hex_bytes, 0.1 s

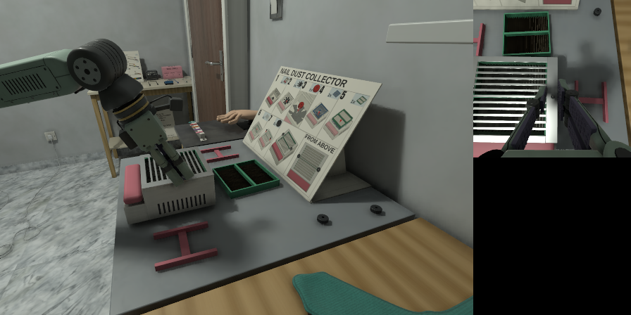R -129 258 480, 40 90 15, 35 0 -94, 19. Base. Camera 362, -1 43 90, 100 3 0

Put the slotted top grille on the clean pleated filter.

800800800800800800C1F800800800
